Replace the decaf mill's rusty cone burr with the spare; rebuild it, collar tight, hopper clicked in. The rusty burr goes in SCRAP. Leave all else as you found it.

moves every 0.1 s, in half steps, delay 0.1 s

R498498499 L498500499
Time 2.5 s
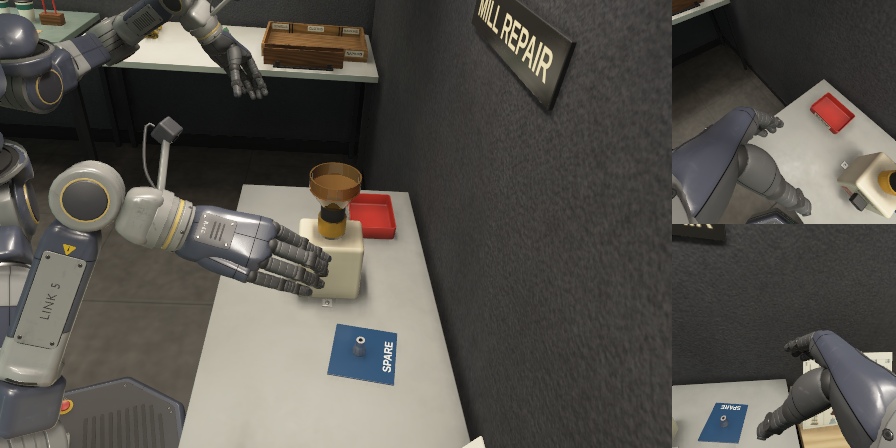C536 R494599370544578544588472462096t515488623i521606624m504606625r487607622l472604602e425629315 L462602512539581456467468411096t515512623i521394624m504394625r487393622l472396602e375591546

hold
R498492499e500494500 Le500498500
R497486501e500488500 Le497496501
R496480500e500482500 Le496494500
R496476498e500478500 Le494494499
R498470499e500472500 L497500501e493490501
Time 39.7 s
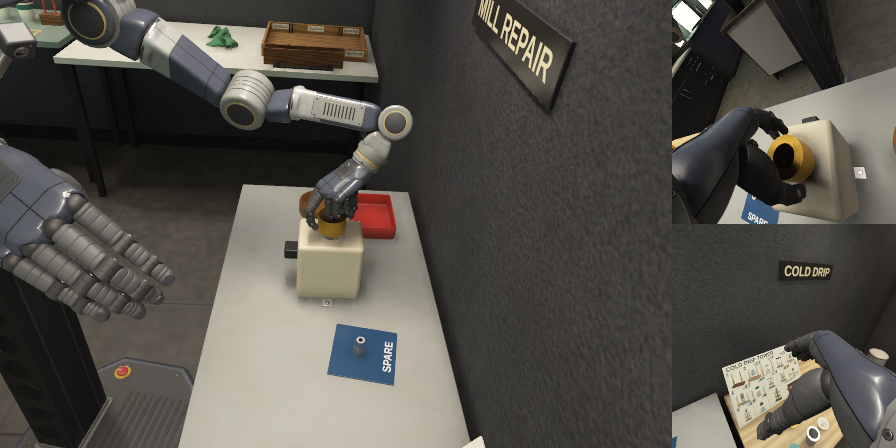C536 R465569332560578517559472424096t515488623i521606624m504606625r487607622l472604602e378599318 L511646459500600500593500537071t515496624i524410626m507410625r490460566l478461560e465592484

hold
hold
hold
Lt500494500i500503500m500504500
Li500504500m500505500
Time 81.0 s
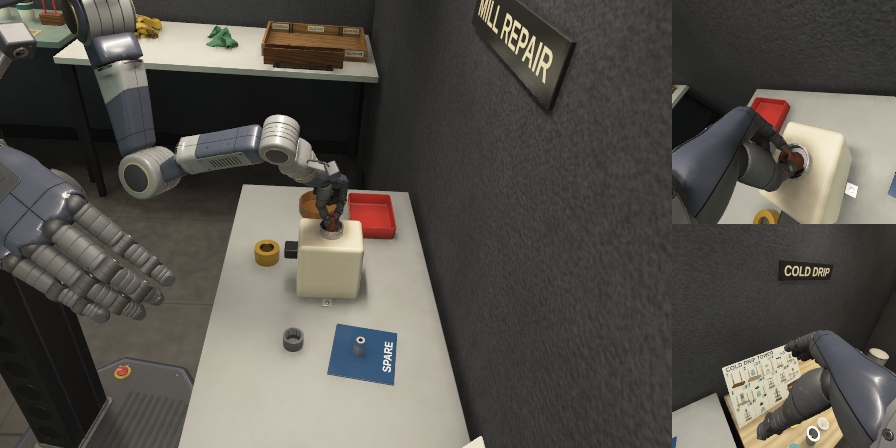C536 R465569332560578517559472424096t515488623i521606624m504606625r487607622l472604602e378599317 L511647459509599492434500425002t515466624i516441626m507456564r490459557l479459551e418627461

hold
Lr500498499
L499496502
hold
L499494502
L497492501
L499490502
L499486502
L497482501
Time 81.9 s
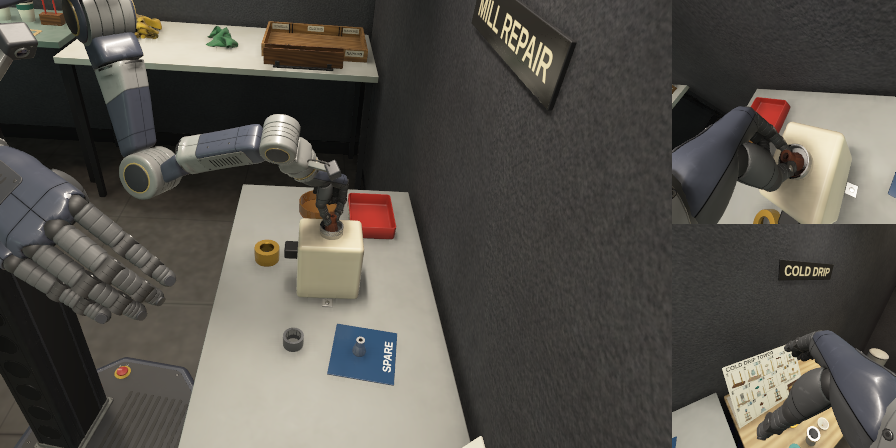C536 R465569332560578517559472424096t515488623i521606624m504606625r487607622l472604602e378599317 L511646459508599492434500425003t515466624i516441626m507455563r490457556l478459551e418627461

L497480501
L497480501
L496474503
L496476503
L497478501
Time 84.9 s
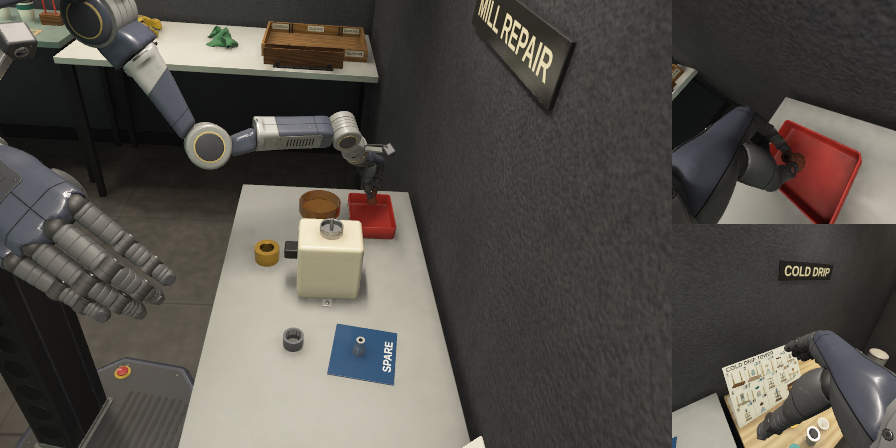C536 R465569333560578517559472424096t515488623i521606624m504606625r487607622l472604602e378599318 L538669521510599493449499414004t517468624i516442626m507455563r490457556l478459551e444617476

hold
L498498499
hold
hold
hold
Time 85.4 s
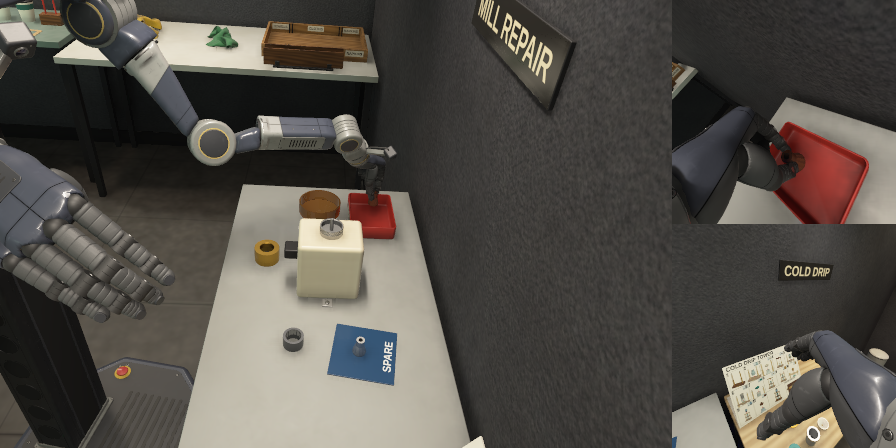C536 R465569332560578517559472424096t515488623i521606624m504606625r487607622l472604602e378599318 L539671523510599494449500414004t517468625i516442626m507455563r490457556l478459551e445617478

hold
L498500499
Lt500485495i502515494
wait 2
L496518500
L495538497
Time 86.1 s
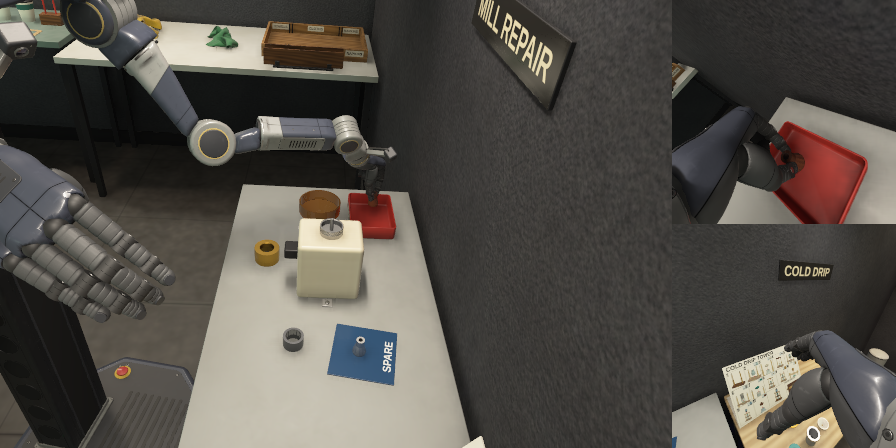C536 R465569332560578517559472424096t515488623i521606624m504606625r487607622l472604602e378599318 L539672523510599494449500414004t515468624i516442626m507455563r490457556l478459551e445617478

L495548497
L496548500
L497540501
L498528499
L497512501
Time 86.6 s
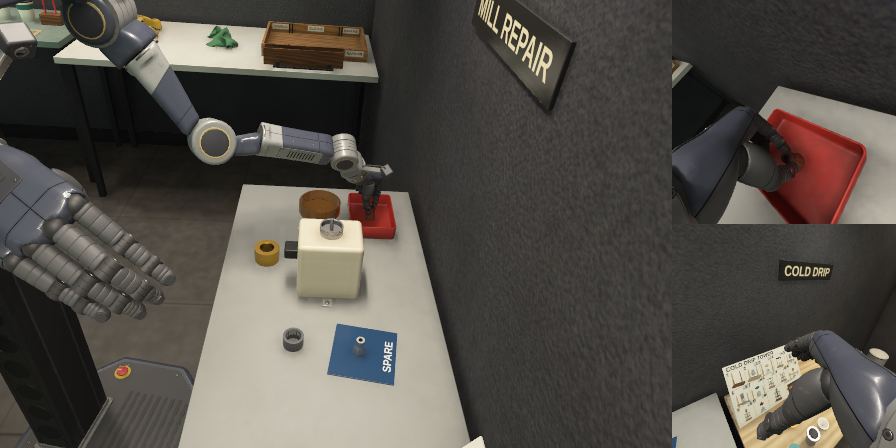C536 R465569332560578517559472424096t515488623i521606624m504606625r487607622l472604602e378599318 L539684522510599494449500414004t515468624i516442626m507455563r490457556l478459551e445617480

L497502501
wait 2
Lt500492498i501508498
L499498502t500499500i500501500
Lt500502500i500499500
Lt500503500i500498500
Lt500503499i499497499
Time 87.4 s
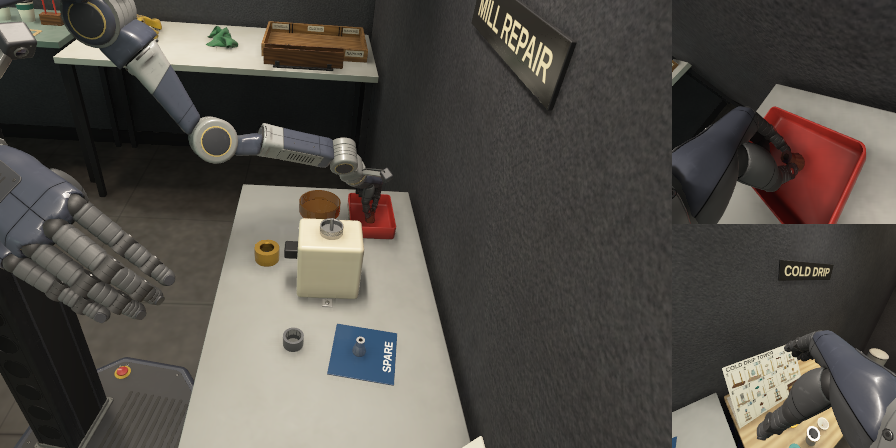C536 R465569332560578517559472424096t515488623i521606624m504606625r487607622l472604602e378599318 L539685522510599494449500414007t515470625i516441626m507455563r490457556l478459551e446617480

L497494501t500507499i499491499m500500502r500501502l500501501
L496476498t500511500i499486500m500501505r500504503l501503503
L500456491t500508500m500501504r500501505l500502505
L508450461496502496500i500494500m500501507r500501503
L512452430495504493500t500501500m500500506r500500502l500500502e493500461
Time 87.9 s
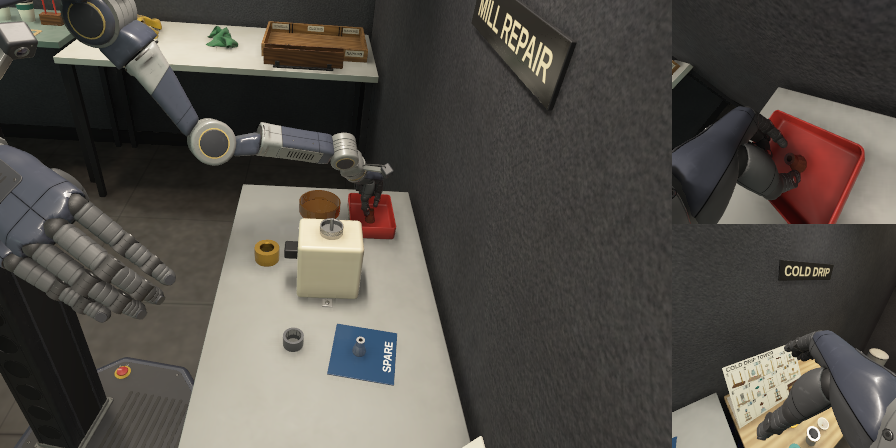C536 R465569333560578517559472424096t515488623i521606624m504606625r487607622l472604602e378599318 L539680522510599494449500414023t515480624i515427626m507456567r490460559l479461554e445617479

L516454414493504492500m500500505r500499504l501500502
L518454409492504489500r500499504
L519454407492506489500l501500502
L517456408493506492500r500500502l500500502
L518454409491504491500r500501501
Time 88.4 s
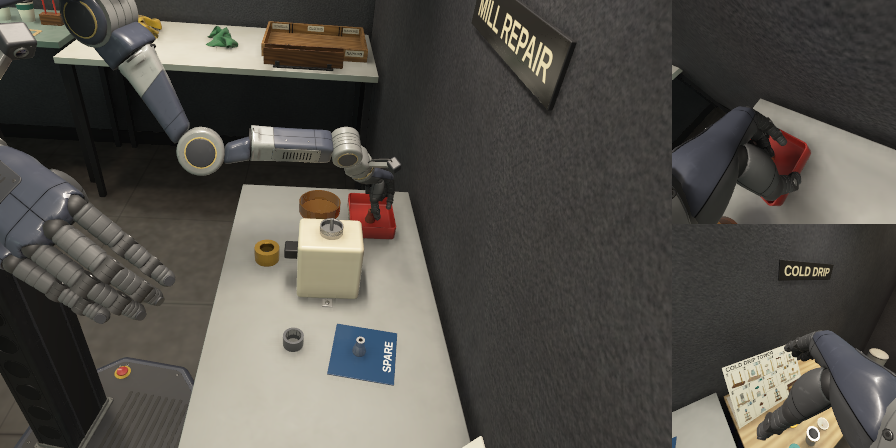C536 R465569332560578517559472424096t515488623i521606624m504606625r487607622l472604602e378599318 L545667496519597486445499417025t515481624i515425625m507457574r490459565l479461558e442617467

L517456406492504489500l500500501
L514458404492506489500r500501501
L507460405491506491500
L498464405491506491500
L488470403492506489500
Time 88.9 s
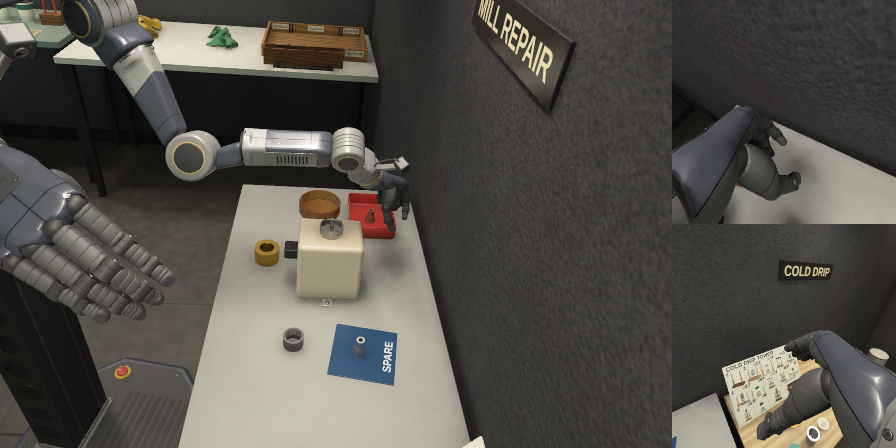C536 R465569332560578517559472424096t515488623i521606624m504606625r487607622l472604602e378599318 L549656472526594479442498419025t515481624i515425625m507457574r490460566l479461559e441616460

L477476402492506489500
L470482403490506488500
L459488406490506488500e459512475
L451492409491506491500
L446496411491504491500
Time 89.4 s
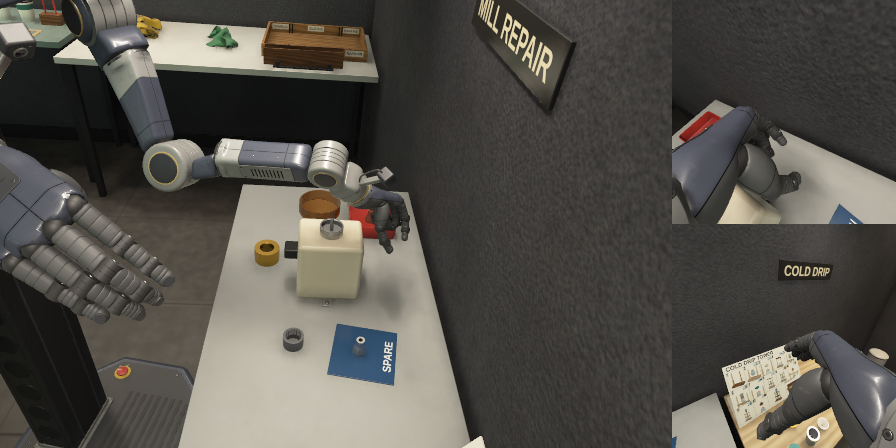C536 R465569332560578517559472424096t515488623i521606624m504606625r487607622l472604602e378599318 L544650444535589470437499422025t515481624i515425625m507457574r490460566l479461559e432618453

L443500412492504489500
L441504413492506489500
L442512418491506491500
L455542438492506489500
L469574458492506489500
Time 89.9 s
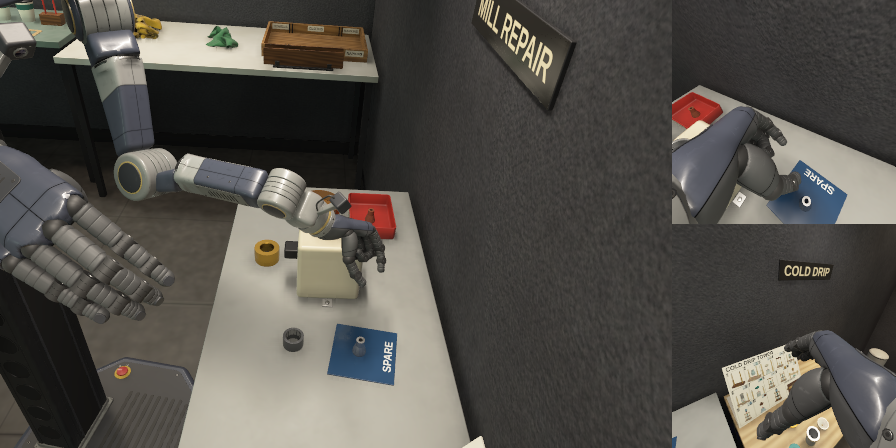C536 R465569332560578517559472424096t515488623i521606624m504606625r487607622l472604602e378599318 L529651419541583462433499425025t515481624i515425625m507457574r490460566l479461559e419623452

L485590481491506491500
L495588497493504492500
L497570505496502496500
L498544504
L497520501
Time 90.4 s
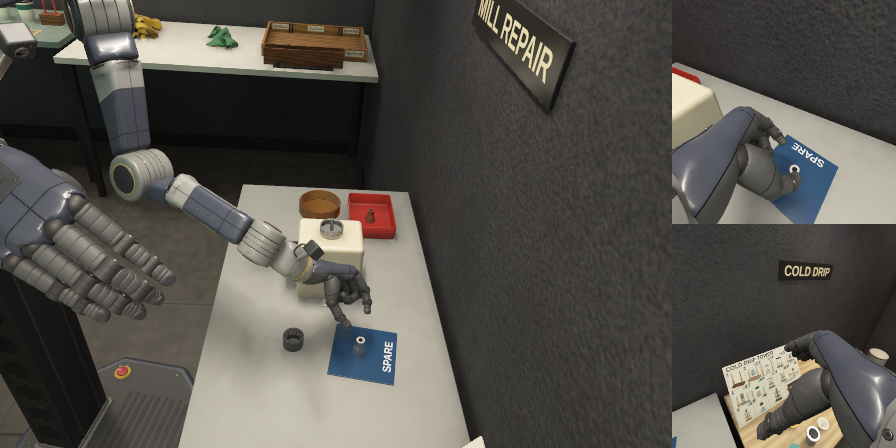C536 R465569332560578517559472424096t515488623i521606624m504606625r487607622l472604602e378599318 L525672413546577456430500428025t515481624i515425625m507457574r490460566l479461559e416626457

hold
hold
L498498504
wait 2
L500498504
hold
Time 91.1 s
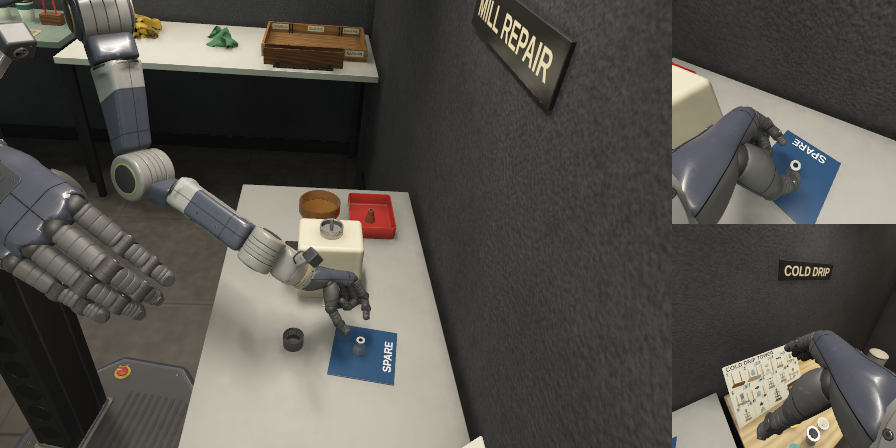C536 R465569332560578517559472424096t515488623i521606624m504606625r487607622l472604602e378599318 L525675413546577455430500428025t515481624i515425625m507457574r490460566l479461559e416626457

hold
hold
L501512498
L504526496
L508534493
L507534490
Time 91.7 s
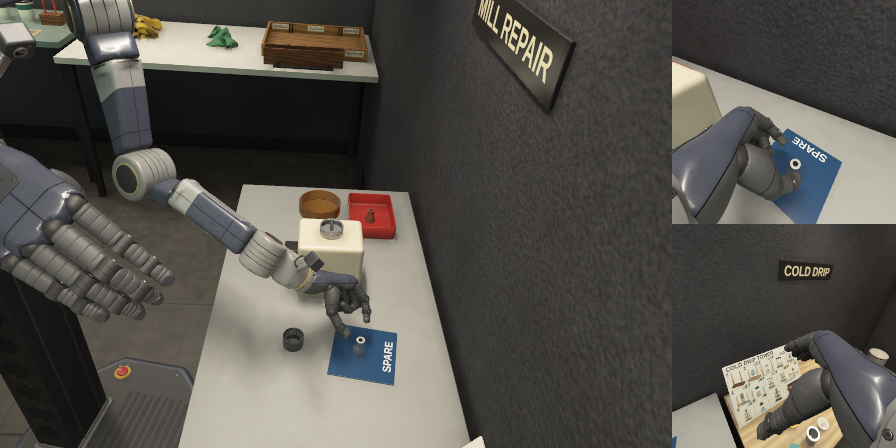C536 R465569332560578517559472424096t515488623i521606624m504606625r487607622l472604602e378599318 L526678412546577455430500428025t515481624i515425625m507457574r490460566l479461559e419625456

L506530492
L503522495
L500512500
L499502502
hold
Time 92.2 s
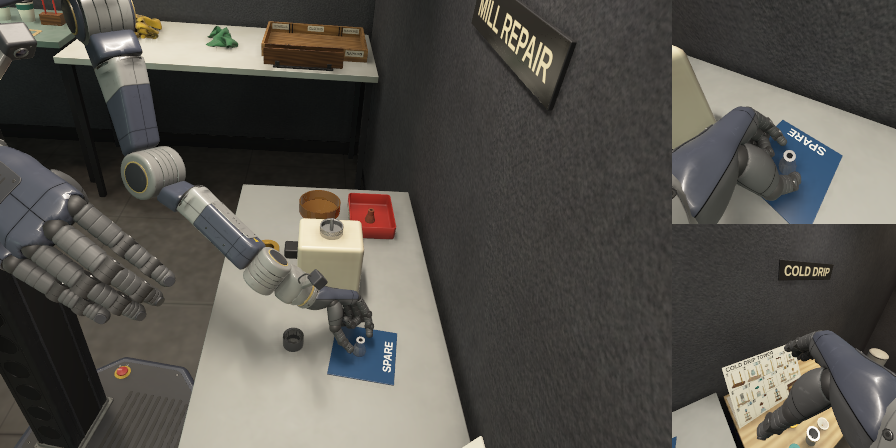C536 R465569332560578517559472424096t515488623i521606624m504606625r487607622l472604602e378599318 L528685411546577455430500428025t515481624i515425625m507457574r490460566l479461559e422623455

hold
Lt500496500i500504500
Lt500495500i500505500
Li500505500
Lt500496500i500505500
Lt500496500i500505500
